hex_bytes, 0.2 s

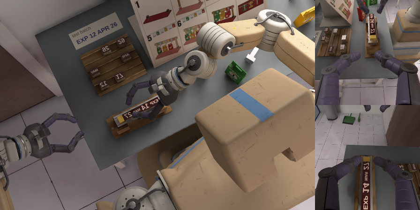R -62 1208 216, -75 56 -37, -45 0 89, 22, tips 0 -20 146, 0 18 146. L -219 1195 158, 73 57 38, 46 0 -89, 24, tips 0 21 146, 0 -20 146. Base. Camera 1377, 0 98 18, 100 0 0

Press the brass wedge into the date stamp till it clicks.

81A7FB7797FF85780786B80076E8048008887FA800800800800800800CEA800800800800800800800800800
